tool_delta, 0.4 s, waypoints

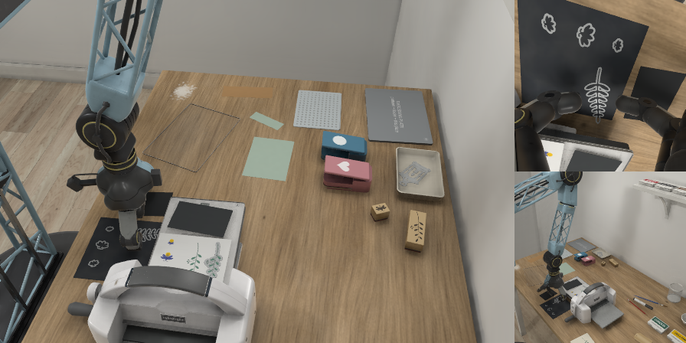R -253 769 626, -1 100 1, -8 -1 100, 42, tips 0 -35 159, 30 124 158, 0 30 160, -30 124 157. Camera 1557, -1 70 71, 100 1 0

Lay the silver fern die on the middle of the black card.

R500498507500500500497t500503500i500501500m500499500r500501501
